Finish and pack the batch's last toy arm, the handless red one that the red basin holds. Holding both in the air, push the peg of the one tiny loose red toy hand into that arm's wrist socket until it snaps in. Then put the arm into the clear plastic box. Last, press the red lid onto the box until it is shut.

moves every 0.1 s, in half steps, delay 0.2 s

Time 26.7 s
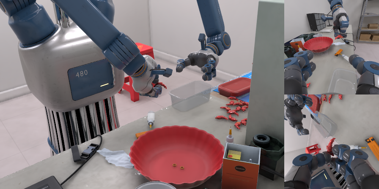C526 R503594460535570562470571436000t500487607i516510613m485507610e431503448 L538595487444522420419502558078t500551616i515450618m485450618e540516554

R551510560472520526500t500502499i498494496m500499500 L566514543544510457500t500508499i500493499m500493499
R553510559470520527500i498494495 L566514543544510457500t500504499
R552510561473522528500t500503498i498493495m500498499 L565514541545512456500e476462463
R554510560471522526500i499493494 L565516541545512456500i500498500e472470449
R553510559471520526500t500504498i499492494 L565516541545512456500t500501500e463482426
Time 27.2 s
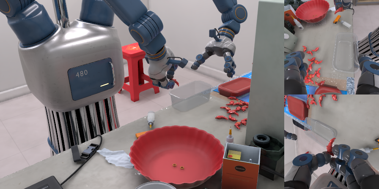C526 R515597474526589538446546429000t500487608i516510613m485506610e448494469 L556599499456571446427507568112t500568616i515434618m485433618e534500546

R552510557472520526500m500499499 L562516540545512456500e456494411
R546508551474518522500t500505498m500498499 L556514535539510460500e457506416
R538506544479516519500i498491493 L547512529533508466500e463514429
R529506534484512515500 L534510523527506475500e471518445
R520504523488508510500 L524506515520506482500e476518456
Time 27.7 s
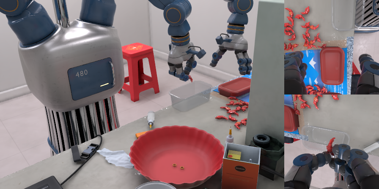C526 R530599490508599509426512434000t500488608i516510613m485505609e466499503 L574603511486598485437503578115t500570616i515432617m485432617e525497528

R510502512 L512504507
Ri497490492m500499499 L501502502502500496500
R498500501
hold
hold
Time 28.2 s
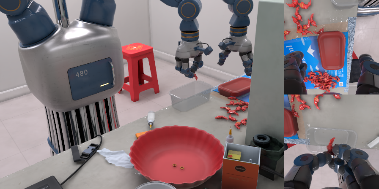C526 R534600495500600500421500439000t500489608i517511613m485504609e469508512 L580604514500600500440500580115t500570616i515432617m485432617e521500519

hold
R497512499500502500500t500506496i497487490m500497498 L505510504
R496526501t500508493i497485487m500495496 L511522510
R496542501500502500500t500509493 L519536514
R497554499500502500500i497485487 L524544518
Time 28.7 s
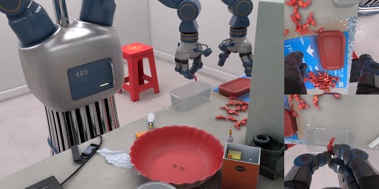C526 R534602495500600500420500439000t500489608i517511613m485503608e469508512 L580606515500600500440500580115t500570616i515432617m485432617e521501519

R497558499t500507496i496486488 L521550517500498500500
R498556501t500505498i495487490m500499499 L518550512
R500550500t500502500i495490492m500501501 L510546508
R500542500 L505540504
R498532501 L501530502
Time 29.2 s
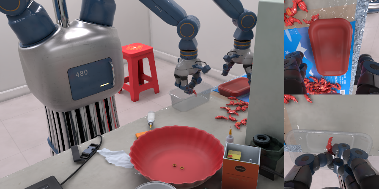C526 R533617495500600500420500440000t500490607i518510613m484502608e471518511 L586619519500600500440500580115t500570616i515432617m485432617e527513521

R498524501 L501524502
R500516500 L501518502
R500512500 L498512501
R500506500
hold
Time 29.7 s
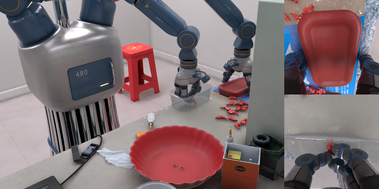C526 R533625495500600500420500440000t500490608i518510613m484503609e471526510 L586626519500600500440500580115t500570616i515432617m485432617e528521522

hold
Ri496492494 L500500500t500497500i500503500m500503500
Rt500501500i499497498 Lt500495500i500505500m500505500
Rt500499500i500501500m500501500 Lt500495500m500505500
Rt500498500i500502500m500501501 Lt500495500i500505500m500505500
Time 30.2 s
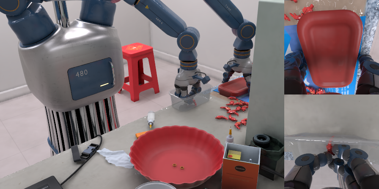C526 R533625495500600500420500440000t500490608i517510613m484503609e471527510 L586627519500600500440500580113t500569616i515433618m485433617e528521522

Rt500497500i500503498m500502501 Lt500495500i500505500m500505500
Rt500497500i500504498m500503502 Lt500495500i500505500m500506500
Rt500494500i499507499m500508500 Lt500495500i500505500m500506500
Rt500489500i499512500m500511498 Lt500495500i500505500m500506500
Ri498509499m501515500 L498502501t500495500i500505500m500506500
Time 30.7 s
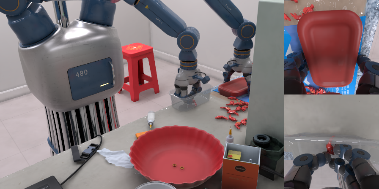C526 R533625495500600500420500440000t500487608i518513612m484505610e471527510 L586626519500600500440501580100t500561616i515439617m485440617e528521522

Ri498506498m501513500 Lt500501500i500506500m500501500
hold
Ri499501499 Lt500493501i500506501m500507501
Lt500485501i500510502m500512502
Lt500479500i500514501m500517501
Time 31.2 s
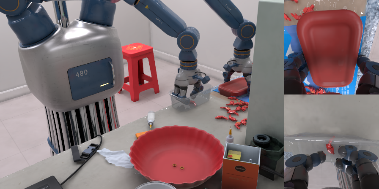C526 R533625495500600500420500440021t500477608i515521610m485520609e471527510 L586626519501600499440501580097t500561616i515442617m485441617e528521522

Li500515501
Li500516501m500517501
Lt500482500
hold
R500496500
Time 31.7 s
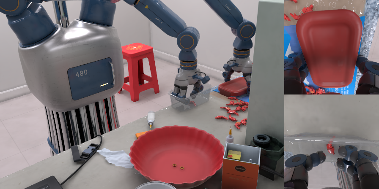C526 R533625495500600500420500440022t500477608i515522610m485521609e471527510 L586626520501600499440501580092t500557616i515442617m485442617e528521522

R500478500
R501452502
R501424502
R500406500 L500500500
R500410500 L500488500
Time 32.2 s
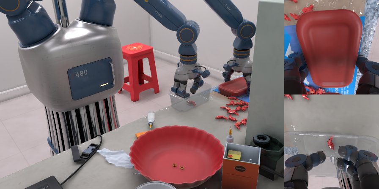C526 R533618496500600500420500440022t500477608i515522610m485522609e471522511 L586626520501600499439501580092t500557616i515442617m485442617e528520522

R500424500 L501472497
R499442498 L500452500e493460500
R498458501 L498440501e492450503
R498478501 L498442501e491454501
L500450500
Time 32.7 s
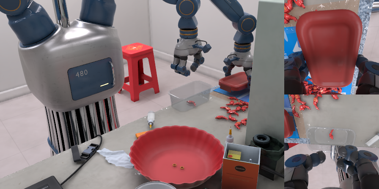C526 R533597495500600500420500440022t500477608i515522610m485522609e468505512 L586619519500600500440500580092t500556616i515442617m485442617e527516522

L503462501
L500476500
L498486501
hold
hold
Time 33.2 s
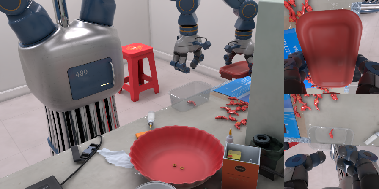C526 R533595495500600500420500440022t500477608i515522610m485522609e468503513 L586608519500600500440500580092t500556616i515442617m484442617e525506522

hold
R483500489504500492500 L487498494501500502500
R464502474512500485500 L471494488
R440504456516500477500 L452488481504500502500
R423506445522500471500 L441488476505500504500
R418504444524500467500 L438488474506502506500
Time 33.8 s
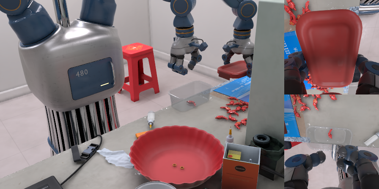C526 R530596492506600504420507440022t500477608i515522610m485522609e466497509 L583608518499600500440499580092t500556616i515442617m484442617e523504520

R418506444522500469500 L436488472506502506500e465472475
R419506443524500470500 L438488474505500504500
R423504445524500470500 L437488477505500504500
R431504450520500472500 L439488476506500506500
R441504457518500476500 L438488474506500506500
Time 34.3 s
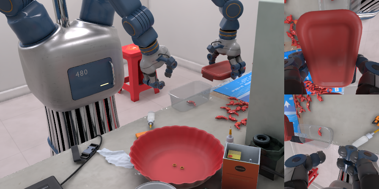C526 R508598477534591525427542446022t500477608i515522610m485522609e445486470 L566604511495600505440493580092t500556616i515442617m484442617e513496513

R455504467514500481500 L438492474503500505500
R466502477510500486500 L439496473503500505500
R481502489 L443504468e454500470
L445512464
R500500500502500499500 L452514467
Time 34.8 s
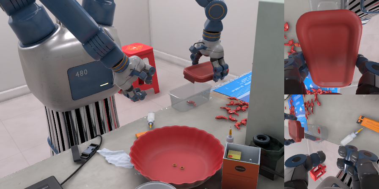C526 R493599466551577537438563454022t500477608i515522610m485522609e418496444 L549602503491599510441487580092t500556616i515442617m484442617e502492506

L461514473
R500500500500500500500 L476516482
L491518494
L497520499
L498522501
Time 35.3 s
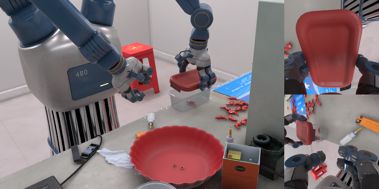C526 R492599465552576538439564454022t500477608i515522610m485522609e416497443 L537606495491599510441486580092t500556616i515442617m484442617e493494499

L500518500
L500514500
L494508502
L488502503
L485500503
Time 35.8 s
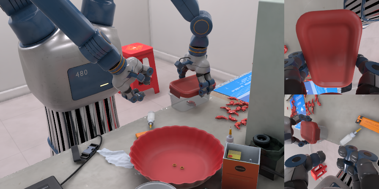C526 R493599465552577538438564454022t500477608i515522610m485522609e416497443 L537612495490599510441486580092t500556616i515442617m484442617e495497498

L485500503
L488502503497500495500
L492504503495500492500
L495506503493500490500
L497508502495502489500
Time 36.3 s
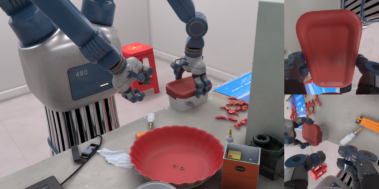C526 R493599465552577538438564454022t500477608i515522610m485522609e416497443 L534612495492599509441488580092t500556616i515442617m484442617e493496498

L498508501495500489500
L498506501495500492500
L498506501496500493500
L501506502497500495500
hold
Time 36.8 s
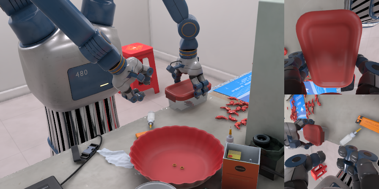C526 R493599465552577538438564454022t500477608i515522610m485522609e416497443 L533615495501600504441498580092t500556616i515442617m484442617e493493500

hold
hold
L498496501
L498492501
L500488500
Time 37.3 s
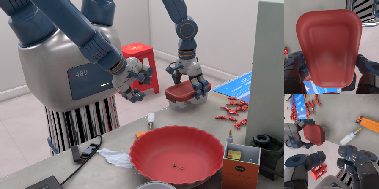C526 R493599465552577538438564454022t500477608i515522610m485522609e416497443 L533615496504600502440501580092t500556616i515442617m484442617e494493500

L500482500e496486505
L500476500e494482506
L500474500e489482505
L498472501
L498470501
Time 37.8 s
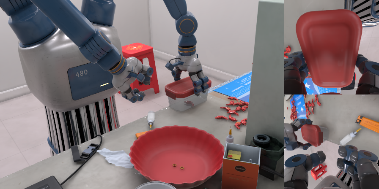C526 R493599465552577538438564454022t500477608i515522610m485522609e416497443 L533611496504600502440500580092t500556616i515442617m484442617e493490501

R498498501 L500474500
L500482500
hold
L501496502
hold
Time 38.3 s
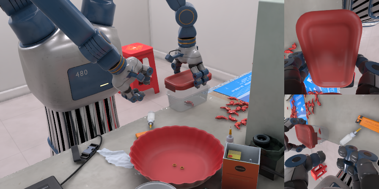C526 R493599465552577538438564454022t500477608i515522610m485522609e416497443 L533604496504600502440500580092t500556616i515442617m484442617e489485502

hold
L517500508
L537502516
L560504525498500501500
L574504533e559516524
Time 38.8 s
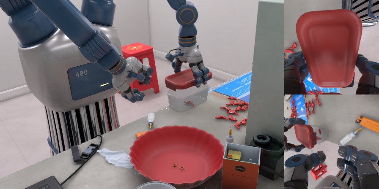C526 R492599465552577538439564454022t500477608i515522610m485522609e416497443 L535604496504600502441500580092t500556616i515442617m484442617e490485503

L582502537498498501500e561520527
R501500502 L582502537e557524525
R506500506498500504500 L581502536498500501500
R515502512494500506500 L581502536
R526502519492500510500 L582504537498500501500
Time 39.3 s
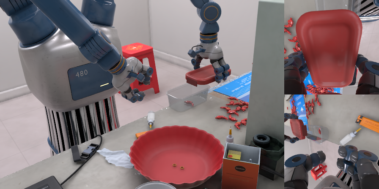C526 R493599465552577538438564454022t500477608i515522610m485522609e416497443 L555605505503600502440500580092t500556616i515442617m484442617e505491509

R533502524492500513500 L582504537
R535504527490500514500 L578508535498500501500
R534504526490500514500 L570514531e548544533
R534502526490500514500 L554530524498498501500
R534504526490500514500 L537546516
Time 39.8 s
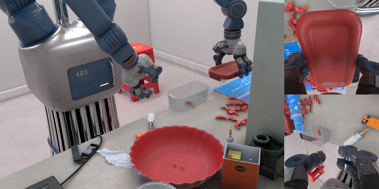C526 R500600471544584533433555450022t500477608i515522610m485522609e431492453 L577607515501600500440500580092t500556616i515442617m484442617e519501516

R534504526490500514500 L518556510
R534502526488500515500 L505556504
R534502526488500515500e553498573 L500548500
R534504526489500512500e545504569 L500538500
R534506526489500512500 L500528500
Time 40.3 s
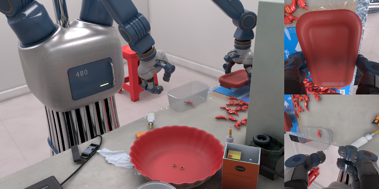C526 R509601478532592524426540446022t500477608i515522610m485522609e448488473 L586619519500600500439500580092t500556616i515442617m484442617e526516521

R534504526490500514500 L500518500t500487501i500512501m501513501
R534502526490500514500 L498508501t500496501i500504501m500504501
R534502526490500514500 L498502501t500501500i500499500m500499500
R534504526490500514500 Lt500501500m500499500
R535504525490500514500 Lt500501500i500498500m500498500
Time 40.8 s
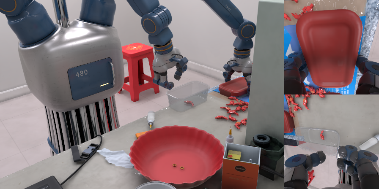C526 R519602485520597515422524442022t500477608i515522610m485522609e460491493 L586626519500600499439501580092t500557616i515442617m485442617e528521521

R535504525490500514500 Lt500502500i500498500m500498500
R534504526489500512500 L500496500t500506500i500494500m500495500
R530504524490500511500 L500478500t500510500i500493501m500490500
R524504518492500510500 L498458501t500510500i500493500m500493500
R516502513494500506500 L498442501t500506500i500497500m500497500
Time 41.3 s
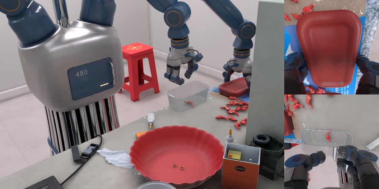C526 R529603492506600505420508441022t500477608i515522610m485522609e467502508 L586626519500600499439501580099t500560616i515439617m485438617e527521521

R512500511496500505500 L500434500t500502500
L500444500e492458503
L500460500e495470503
L498480501e497484502
R500500500
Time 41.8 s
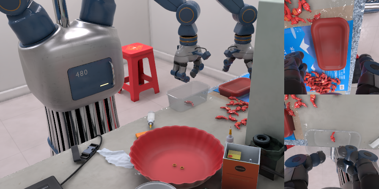C526 R533604496500600500420500440022t500477608i515522610m485522609e469509513 L586612519501600499439501580114t500569616i515433617m485433617e525510520

L500500500
hold
R498502501 Lt500497500i500503500m500504500
R496514501500498500500 Lt500491500i500509500m500509500
R492530503500496500500 L500498500t500488500i500513500m500513500
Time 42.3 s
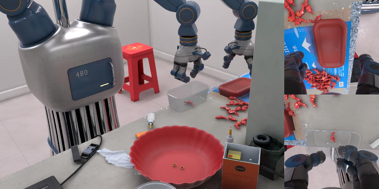C526 R533604496500600500420500441022t500477608i515522610m485522609e469509513 L586609519500600500439501580114t500569616i515433617m485433617e525508521

R489550502 Lt500488500i500512500m500512500
R491562501500498500500 Lt500489500i500512500m500512500
R494560502500498500500 Lt500489499i500512498m500512498
R498552501 Lt500489498i500512497m500512497
R498540501 Lt500489496i500512495m500513495
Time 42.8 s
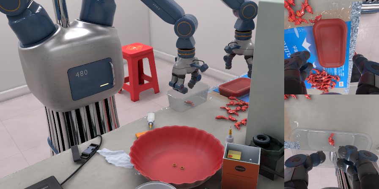C526 R531616496500600500421500439022t500477608i515522610m485522609e471515513 L586609519500600500439501580084t500555616i515448617m485448617e525508521

R500528500 Lt500487493i500514493m500514493
R500514500 Lt500487493i500513494m500513494
Lt500488495i500512496m500512496
Lt500489497i500511498m500511498
Lt500490499i500512500m500512500
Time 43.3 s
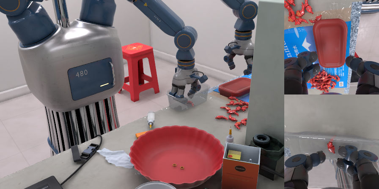C526 R531625496500600500421500438022t500477608i515522610m485522609e471524512 L586609519500600500439501580049t500538610i515466610m485466610e525508521

Lt500488499i500512500m500511500
Lt500498500i500501500m500501500
Lt500497499i500501499m500501499
Lt500497499i500501499m500502499
R500504500 Lt500495498i500504499m500504499
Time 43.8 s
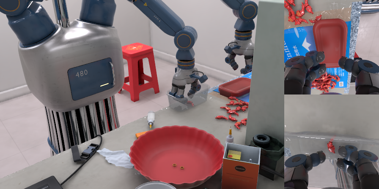C526 R531625496500600500421500438022t500477608i515522610m485522609e471524512 L586609519500600500439501580026t500526608i515477610m485477610e525508521

R501510502500502500500 Lt500497500i500504500m500503500
R501512502 Lt500500501i500500501m500500501
R500512500 Lt500499500i500501500m500501500
R500508500 Lt500498500i500502500m500502500
R500506500 Lt500499499i500502499m500501499
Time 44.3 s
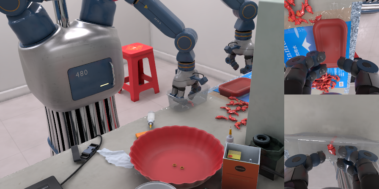C526 R531627496500600500421500439022t500477608i515522610m485522609e471526512 L586609519500600500439501580021t500523607i515479609m485479609e525508521

Lt500500501i500501500m500501500
R498502501 Lt500500501
Rt500502500i500498500m500499500 Lt500498499i500502499m500502499
Rt500505500i500495499m500495500 Lt500499500i500499500m500499500
Lt500498499i500501500m500501500
R498502501t500505500i500495500 Lt500500501m500500501
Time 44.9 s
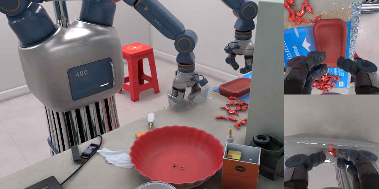C526 R532628496500600500421500439021t500478608i515521610m485521609e471527511 L586609519500600500439501580017t500521607i515481609m485481609e525508521

Rt500505500i500495500m500495500 Lt500499500
Rt500504500i500495500m500495500 Lt500498499i500502499m500502499
Rt500504501i500494502m500495501 Lt500500501i500500501m500501500
Rt500504501i500494503m500494503
Rt500501501i500498500m500494502 Lt500501501
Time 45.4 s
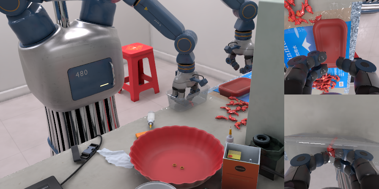C526 R531628496500600500421500439007t500485607i515515610m485515610e471527511 L586609519500600500439501580015t500520607i515482609m485482609e525508521

Rt500499500i500501498m500493500
Rt500501499i500498499m500499499
R500504500t500504498i500496499m500500499
Rt500504498i499495499
Rm500499499
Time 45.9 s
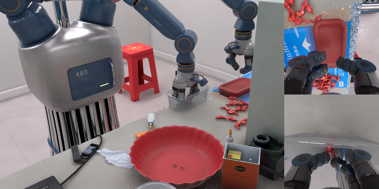C526 R531628496500600500421500439002t500486608i516513611m485509611e471527512 L586609519500600500439501580016t500520608i515481610m485482609e525508521

R500504500
hold
hold
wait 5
R499500498
R501500497
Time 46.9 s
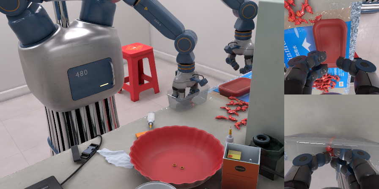C526 R531628496500600500421500439000t500487608i516512611m485508610e471527512 L586609519500600500439501580016t500520608i515481610m485482609e525508521

R501500494
R501498494
hold
R502494499
R500490500
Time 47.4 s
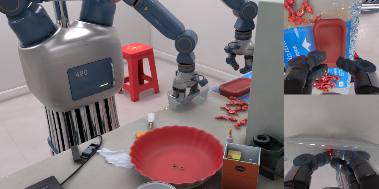C526 R532627495500600500421500439000t500488607i516512612m485508610e471527511 L586609519500600500439501580016t500520608i515481610m485482609e525508521

R500486500
R499484503
R499486503
R499488503
R500490500t500501500i498495497
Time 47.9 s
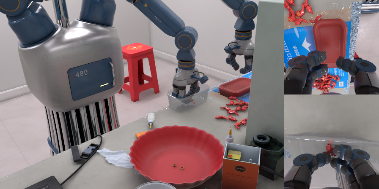C526 R532624495500600500421500439000t500488607i516512612m485508610e471524511 L586609519500600500439501580016t500520608i515481610m485482609e525508521

R500496500
hold
hold
hold
hold
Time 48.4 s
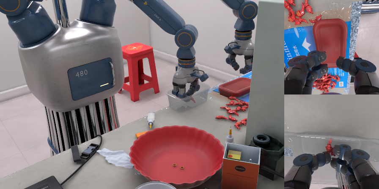C526 R532623495500600500421500439000t500488608i516511612m485508610e471523511 L586609519500600500439501580016t500520608i515481610m485482609e525508521

hold
Re497494481
Re496492464
Re495494463
Re495498467
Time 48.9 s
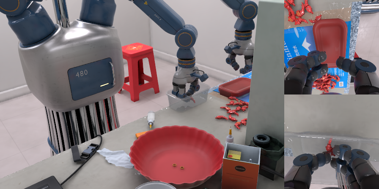C526 R532623495500600500421500439000t500488608i516511612m485508610e471523510 L586609519500600500439501580016t500520608i515481610m485482609e525508521

Re495500470
Re496504469
Re495504470 Lm500499500
R500490500e495496477 Lt500501500i500499499
R500478500e495482489
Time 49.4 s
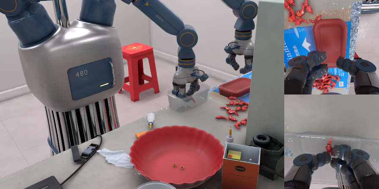C526 R532623495500600500421500439000t500488608i516511612m485508610e470522500 L586609519500600500439501580016t500520608i515481610m485482609e525508521

R498470501493500497500e499466506 Lm500499500
R497466499483500492500
R497468499475500490500
R497470499471500488500
R496472498470500486500
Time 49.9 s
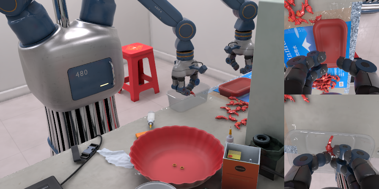C526 R531616495504600491421498439000t500488608i516511612m485508610e469515500 L586609519500600500439500580018t500521608i515481609m485481609e525508521

R497472495468500488500
R491474489471500485500 L491494494495506503500
R484474482480496480500 L481488482485512510500
R472476473486492475500 L465476465475518516500
R464480464491492472500 L451468451465526523500
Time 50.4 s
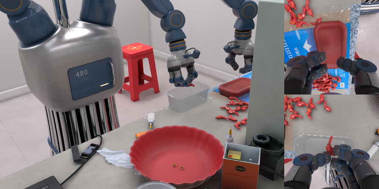C526 R530609493518592465420493440000t500488608i516511612m485508610e468504519 L585609518498600497442502581018t500521608i515480609m485481609e525507521

R461480459492490469500 L445464445458530527500
R461480459494490468500e486502566 L445464445455532527500
R461480459495490470500e491508544 L447464444455532527500
R460480454494488468500e499510520 L444464441457530528500
R460484454496488469500e507508488 L442466440457530528500
